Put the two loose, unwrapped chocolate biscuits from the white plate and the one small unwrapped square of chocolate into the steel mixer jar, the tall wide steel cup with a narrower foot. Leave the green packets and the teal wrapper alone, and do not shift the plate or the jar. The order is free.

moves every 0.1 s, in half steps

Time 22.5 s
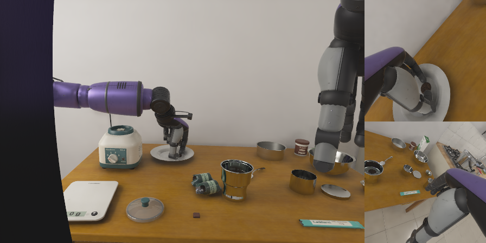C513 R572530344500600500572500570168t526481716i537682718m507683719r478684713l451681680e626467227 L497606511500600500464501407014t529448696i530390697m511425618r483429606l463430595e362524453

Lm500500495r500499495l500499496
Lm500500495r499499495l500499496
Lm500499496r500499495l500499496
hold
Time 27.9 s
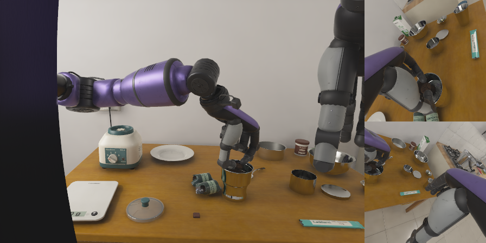C513 R572530344500600500571500570168t526481716i537682718m507683719r478684713l451681680e626467227 L549579427500600500417500444016t529448696i530389698m511421610r482425598l461426589e407524451

L497498499t500504500i500496500l501500500
Lt499505500i499494500m500501506r500501503l501502503
Lm500501510r501506506l501502505
Lm500501510r500503511l501504509
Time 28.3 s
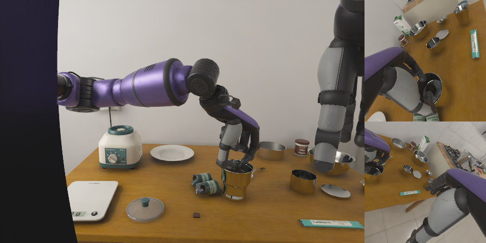C513 R572530344500600500571500570168t526481716i537682718m507683719r478684713l451681680e626467227 L549579427500600500417500444024t529453696i529383698m511423615r483427602l461428592e406524451

Lm500500511r500501507l501502505
Lm500501509r500500505l502504506
Lm500501507r500500504l502502505
Lm500500503
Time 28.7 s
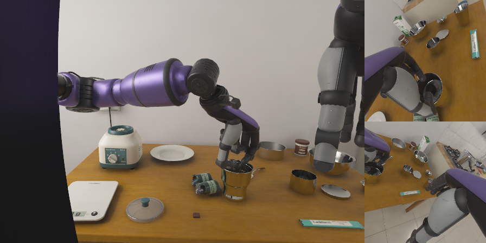C513 R572530344500600500571500570168t526481716i537682718m507683719r478684713l451681680e626467227 L549579427500600500417500444024t528454696i529383698m511424628r483430611l463433601e406524451

Lm500500502r500500504l500500503
Lr500500503l500499502
hold
hold
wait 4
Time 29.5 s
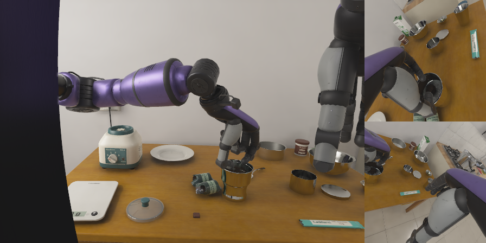C513 R572530344500600500572500570168t526481716i537682718m507683719r478684713l451681680e626467227 L549579427500600500417500444024t528454696i529383698m511424629r483429615l463432604e406524451

L497484497499500498500
L491472493
L476460481500510500500e492482507
L461458467500520500500t501498500i501504500e477476513
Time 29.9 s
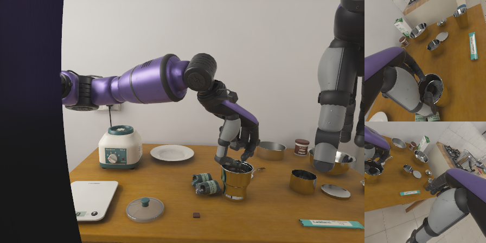C513 R572530344500600500571500570168t526481716i537682718m507683719r478684713l451681680e626467227 L547574425500600500416500446024t528454696i529383698m511424629r483429615l463432604e404522452

L446464456500526500500t501497500i501505500
L434478447498532501500t501495500i501505500
L429496445499534503500t500496499i500501499
L429512443497534503500t500493498i500505498m500500497r500500497l500499497
